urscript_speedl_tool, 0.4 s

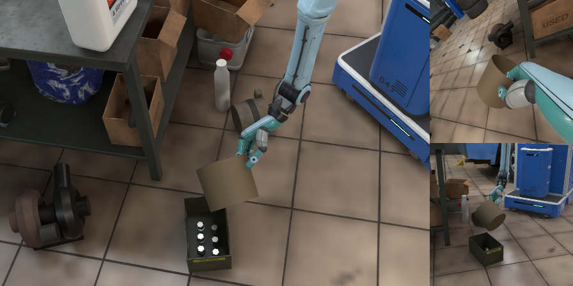R 71 1298 816, -2 52 -85, -91 35 23, 0, tips 24 72 135, 25 84 151, 5 85 151, -15 91 146, -35 89 130. Camera 1604, -3 82 57, 100 4 0

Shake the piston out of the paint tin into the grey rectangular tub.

speedl(in_tool([0.089, 0.044, 0.180, 0.39, 0.44, 0.24]), a=5)
rq_move(255)
set_thumb([0.000, 0.000, 0.000])
set_index([0.000, 0.000, 0.000])
set_middle([0.000, 0.000, 0.000])
set_ring([0.000, 0.000, 0.000])
set_little([0.000, 0.000, 0.000])
